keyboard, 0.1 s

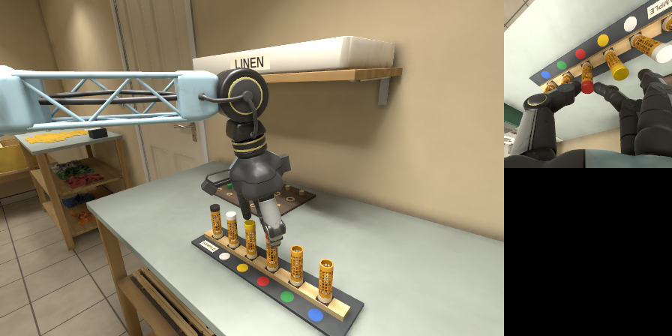R 23 298 453, 17 98 7, -24 -3 97, 19, tips 0 -23 174, 30 96 176, 0 19 177, -30 106 171. Camera 416, -2 33 94, 100 5 0

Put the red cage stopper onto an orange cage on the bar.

> x1 ring 0 -2 2
